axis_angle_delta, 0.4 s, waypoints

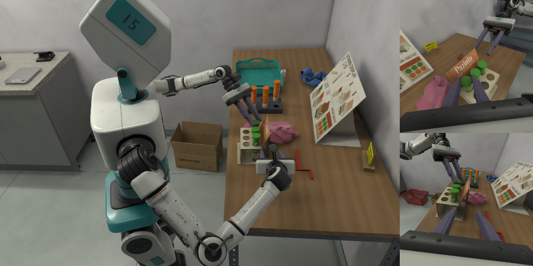R 538 -79 123, 30 85 -42, 95 -33 2, 60. L 545 105 150, 34 -69 -64, -90 -44 0, 32. Base. Camera 120 -895 966, 14 77 -63, 97 -24 -8

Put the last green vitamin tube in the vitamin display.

right position: 0.0 0.0 -0.1
left position: 0.0 0.0 -0.5; gripper: 4.7
base: 0.0 0.0 0.0
